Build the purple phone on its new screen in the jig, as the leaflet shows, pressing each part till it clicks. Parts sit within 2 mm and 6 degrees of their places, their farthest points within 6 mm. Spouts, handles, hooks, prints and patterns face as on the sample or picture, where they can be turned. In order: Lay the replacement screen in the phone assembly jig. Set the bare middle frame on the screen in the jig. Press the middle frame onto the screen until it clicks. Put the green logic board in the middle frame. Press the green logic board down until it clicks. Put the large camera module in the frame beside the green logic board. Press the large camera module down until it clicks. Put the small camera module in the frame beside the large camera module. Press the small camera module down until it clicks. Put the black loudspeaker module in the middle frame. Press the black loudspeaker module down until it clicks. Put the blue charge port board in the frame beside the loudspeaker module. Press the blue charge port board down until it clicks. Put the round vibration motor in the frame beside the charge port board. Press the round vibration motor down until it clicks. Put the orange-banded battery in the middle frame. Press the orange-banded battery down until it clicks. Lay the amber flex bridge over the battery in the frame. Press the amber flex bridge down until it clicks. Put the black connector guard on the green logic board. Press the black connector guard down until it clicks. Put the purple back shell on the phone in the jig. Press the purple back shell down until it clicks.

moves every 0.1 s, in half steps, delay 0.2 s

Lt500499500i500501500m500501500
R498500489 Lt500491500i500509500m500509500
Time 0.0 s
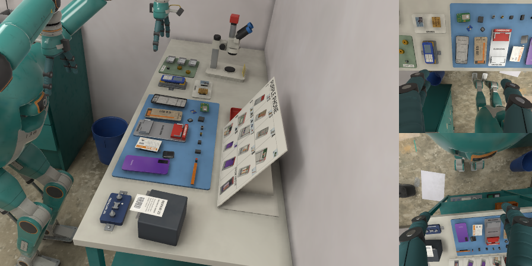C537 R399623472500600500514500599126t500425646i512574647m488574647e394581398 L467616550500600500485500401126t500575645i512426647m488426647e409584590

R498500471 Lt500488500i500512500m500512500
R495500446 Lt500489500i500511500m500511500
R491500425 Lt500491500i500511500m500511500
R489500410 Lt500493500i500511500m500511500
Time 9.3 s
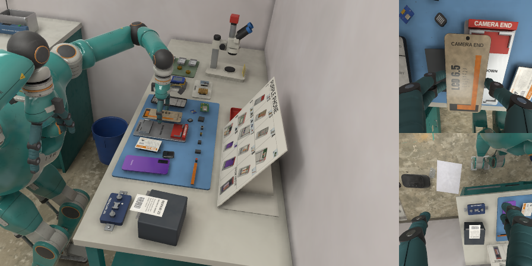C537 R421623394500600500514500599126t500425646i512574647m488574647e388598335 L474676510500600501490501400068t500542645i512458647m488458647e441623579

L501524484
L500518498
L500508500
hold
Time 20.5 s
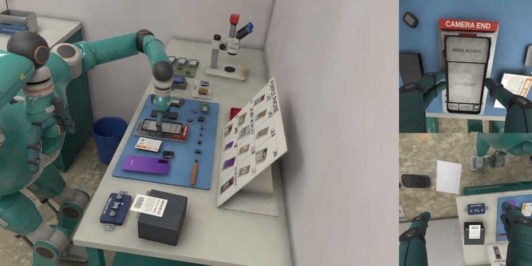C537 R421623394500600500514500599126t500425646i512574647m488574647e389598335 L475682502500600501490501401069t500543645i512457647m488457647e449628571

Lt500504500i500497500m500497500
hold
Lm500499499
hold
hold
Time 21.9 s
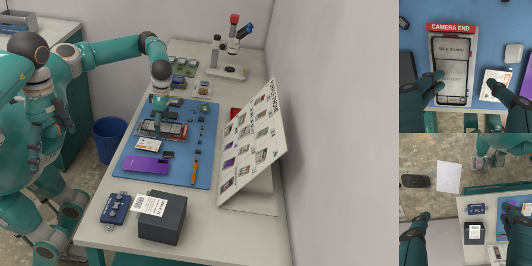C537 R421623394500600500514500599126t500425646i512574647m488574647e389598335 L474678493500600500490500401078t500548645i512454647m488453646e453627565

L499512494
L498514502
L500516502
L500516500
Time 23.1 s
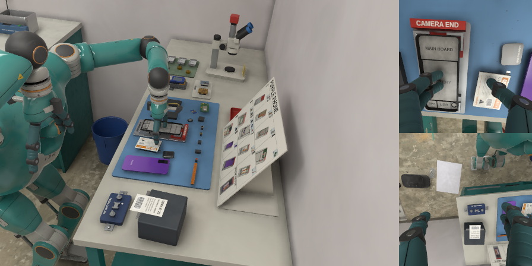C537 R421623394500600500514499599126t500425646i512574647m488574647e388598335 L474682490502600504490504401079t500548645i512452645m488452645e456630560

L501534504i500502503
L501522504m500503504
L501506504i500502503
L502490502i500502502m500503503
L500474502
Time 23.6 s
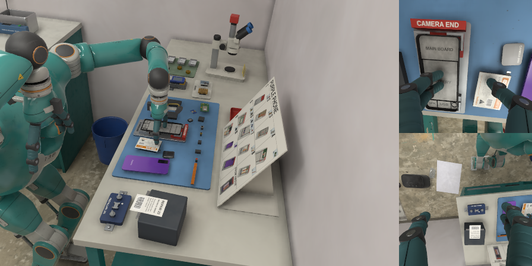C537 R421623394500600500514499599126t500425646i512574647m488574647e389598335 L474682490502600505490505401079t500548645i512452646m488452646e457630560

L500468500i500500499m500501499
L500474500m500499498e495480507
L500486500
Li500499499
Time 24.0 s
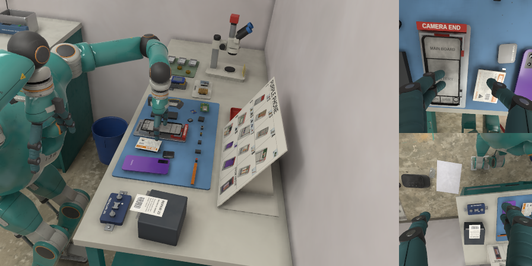C537 R421623395500600500514500599126t500425646i512574647m488574647e389598335 L474677490500600501490501401077t500548645i512454648m488455649e456628562

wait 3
L500500500t500501500i500498500m500498500
Lt500508502i500492501m500492501
Lt500518502i500482502m500482501
Lt500522500i500477500m500479500
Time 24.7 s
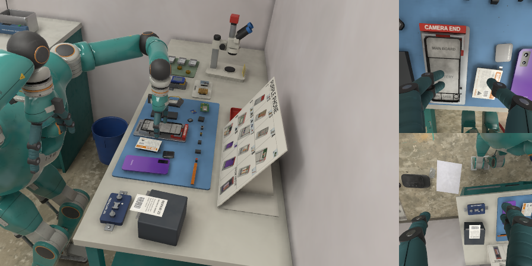C537 R421623394500600500514500599126t500425646i512574647m488574647e389598335 L474675490500600500490500401078t500548645i512453647m488453647e455626562

Lt500519499i500480499m500480499
Lt500511498
Lm500494499
Lt500502499
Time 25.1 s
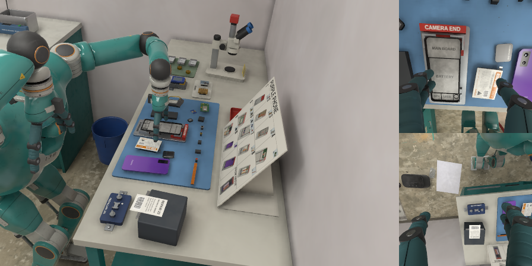C537 R421623394500600500514500599126t500425646i512574647m488574647e389598335 L474675490500600500490500401122t500570647i512431648m488432648e455626562

hold
L505500507500494500500t500491500i500509500m500508500
L515500519500484500500t500487500i500512500m500512500
L523502529500478502500t500488500
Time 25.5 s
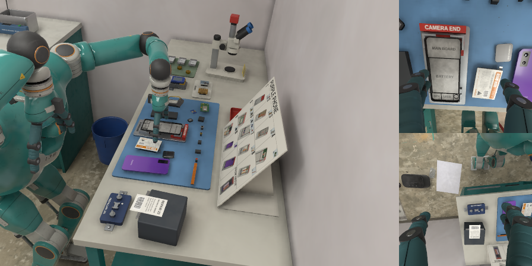C537 R421623394500600500514500599126t500425646i512574647m488574647e389598335 L474675490500600500490500401126t500575645i512426647m488426647e455626562

L526502534500474502500t500491499i500510499m500510499
L527502536500472500500t500494500i500511500m500510500
L527502536502472498500t500494500i500511500m500511500
L525502536502472500500t500494500i500512500m500512500
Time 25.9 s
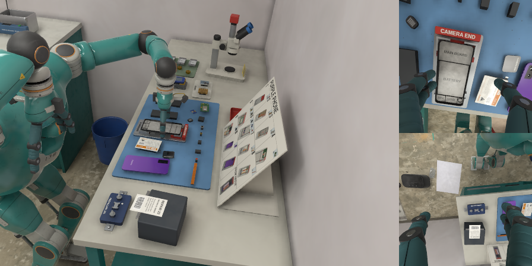C537 R421623394500600500514500599126t500425646i512574647m488574647e389598335 L479676496499600500508500400103t500560645i512440647m488441647e452626567

L525502536500472500500t500494500i500511499m500511499
L526502534500472500500t500493500i500511494m500511494
L528502534502472500500t500492500i500512489m500512489
L527502536502472500500t500492499i500513485m500513485
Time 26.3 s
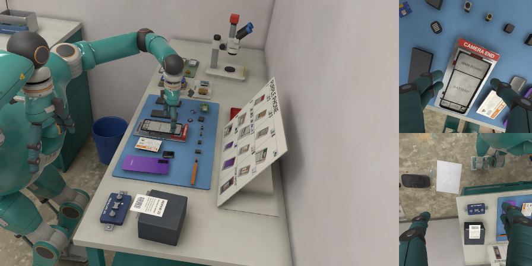C537 R421623394500600500514500599126t500425646i512574647m488574647e388598335 L484676503499600500526500403085t500554646i512452647m488453647e450625570

L525500536500472500500t500491495i500511489m500511489
L526500534500472498500t500491492i500510494m500510494
L526502534500472498500t500491488i500510498m500510498
L527502536502472500500t500489488i500511499m500511499
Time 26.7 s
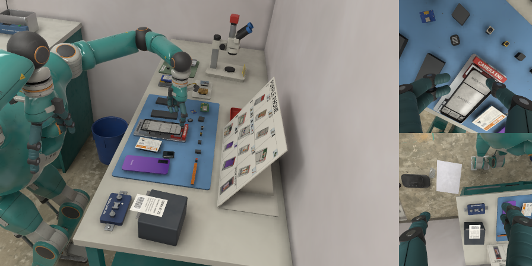C537 R421623394500600500514500599126t500425646i512574647m488574647e389598335 L490676511499600500546501411059t500545644i512468633m488469633e448625572

L527502536502472500500t500490491i500506499m500506499
L526502534500472500500t500492496i500505500m500505500
L526502534500472500500t500494499i500503500m500503500
L527502536500472500500t500495500
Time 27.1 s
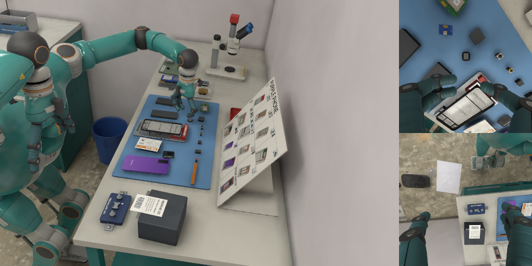C537 R421623394500600500514500599126t500425646i512574647m488574647e388598335 L496676519499600501564501423036t500532631i512479631m488479631e447625574

L527502536502472500500t500492500
L525500536502472500500
L526500534500472498500t500495500
L526502534500472498500t500500499i500501499m500501499
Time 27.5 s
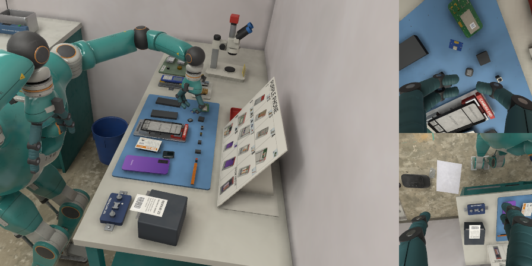C537 R421623394500600500514500599126t500425646i512574647m488574647e389598335 L502677526498600501579502439026t500525630i512482631m488482631e446626575

L526502534500474500500t500499500i500499500m500499500
L527502536502472500500t500499500i500499500m500499500
L527502536502472500500i500500501m500499500
L526500534500472500500
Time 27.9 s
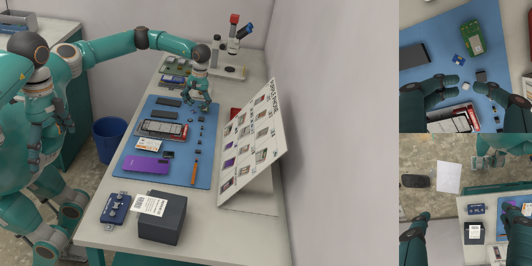C537 R421623394500600500514500599126t500425646i512574647m488574647e389598335 L507677534498600500590502456022t500521629i512482630m488482630e446626575

L526502534500472500500
L526508534502472498500
L524514531502474498500
L518522524500476500500e507502493
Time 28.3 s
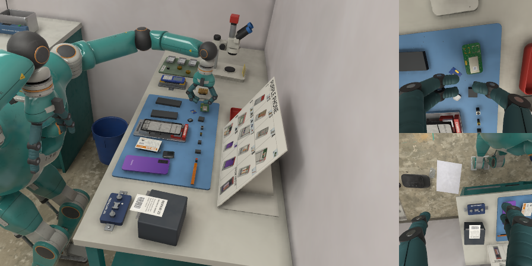C537 R421623394500600500514500599126t500425646i512574647m488574647e389598335 L513678542497600500597503477021t500519630i512482631m488482630e447626573

L510530512500480500500
L503524505500488500500
hold
L500502500
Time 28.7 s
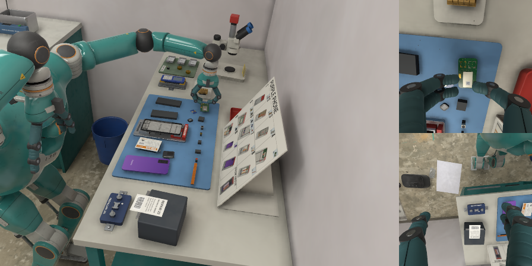C537 R421623394500600500514500599126t500425646i512574647m488574647e389598335 L517682547497600500600503495021t500519630i512482631m488481630e448627572

hold
hold
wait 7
L503510496
L505518495
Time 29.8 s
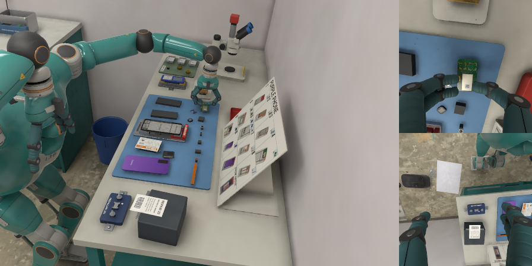C537 R421623394500600500514500599126t500425646i512574647m488574647e389598335 L517684547497600500600503497021t500519630i512482631m488481630e448628572

L503520496
L502516500
L500510500
hold
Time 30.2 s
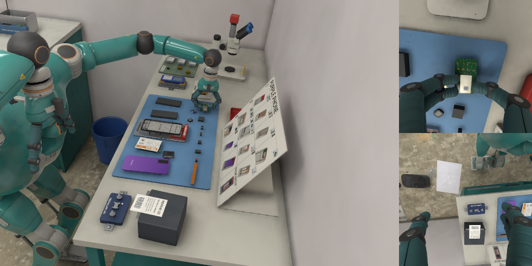C537 R421623394500600500514500599126t500425646i512574647m488574647e389598335 L518687546497600500600503497021t500519630i512482631m488481630e449630571

hold
Lt500496500i500505500m500504500
Lt500495500m500505500
Li500505500
Lt500496500i500502500m500505500
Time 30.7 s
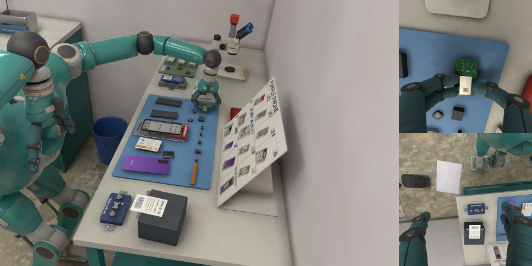C537 R421623394500600500514500599126t500425646i512574647m488574647e389598335 L518688546497600500600503497018t500518629i512484631m488483630e449630571

Lt500501499m500501500
Lt500499498i500503498m500502499
Lt500497497i500504497
Li500503498m500502498
Lt500496498i500504498m500503498
